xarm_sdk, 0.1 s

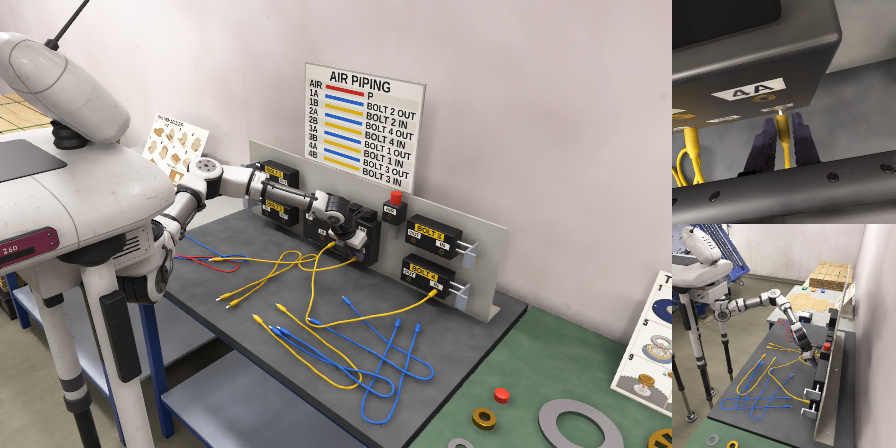R 898 -77 929, 50 0 -87, 0 -100 0, 19. Base. Camera -150 -853 1705, 69 57 -46, 65 -76 4
arm.set_servo_cartesian([898.2, -76.6, 929.4, -179.7, -29.8, -0.2])
arm.set_gripper_position(144)
base.move(0.0, 0.0, 0.0)

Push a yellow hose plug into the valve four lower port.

arm.set_servo_cartesian([898.2, -76.5, 929.2, -179.7, -30.0, -0.2])
arm.set_gripper_position(0)
